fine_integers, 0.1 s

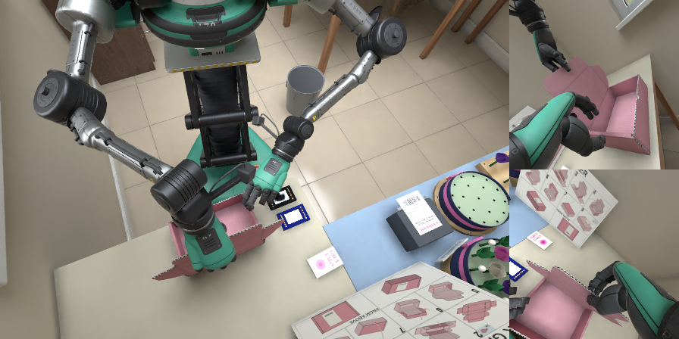R 595 -39 1019, -23 -7 -97, 93 28 -24, 0, tips 14 39 124, 23 53 125, 6 52 125, -10 43 56, -22 41 51. L 465 56 892, 32 -28 -90, -67 61 -43, 38, tips 15 -20 124, 24 -74 125, 6 -74 126, -10 -40 66, -21 -39 59. Base. Camera 715 7 1605, -43 8 -90, 17 99 1
59466,-3883,101889,-17718,-23932,2920,0,1442,3944,12418,2345,5314,12469,613,5227,12541,-991,4314,5605,-2195,4147,5074,46474,5571,89177,-11670,26528,-5898,3845,1534,-2046,12412,2351,-7416,12524,644,-7367,12565,-1003,-4017,6648,-2105,-3873,5946,0,0,0

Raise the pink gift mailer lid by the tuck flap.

59432,-3876,101654,-17687,-23906,2954,0,1487,5751,11720,2178,4606,12205,549,4344,12111,-1012,4254,5584,-2129,4151,5147,46607,3472,88625,-7711,26861,-3755,3895,1544,-1998,12419,2350,-7462,12540,641,-7364,12572,-1009,-4023,6669,-2072,-3875,5947,5,1,0
